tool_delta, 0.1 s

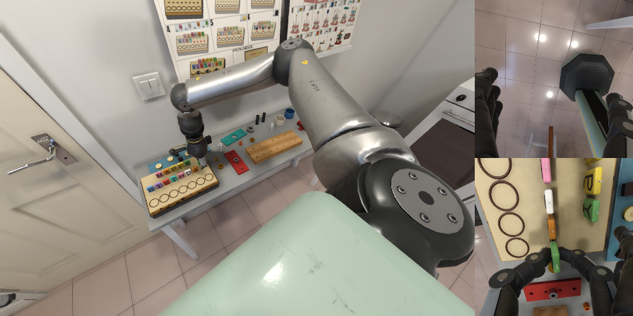R -150 568 440, -3 100 6, -50 -7 86, 1, tips 0 -9 144, 23 78 145, 0 9 146, -23 86 142. L -480 401 -48, 0 100 0, 80 0 61, 126, tips 0 76 145, 23 -74 147, 0 -74 147, -23 -74 147. Base. Head -37 51. Camera 661, 0 77 63, 100 0 0

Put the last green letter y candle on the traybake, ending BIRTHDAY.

R501503502500500500499t500525485i500500500m500461472r500503498 L500500500500500500500 B500500500
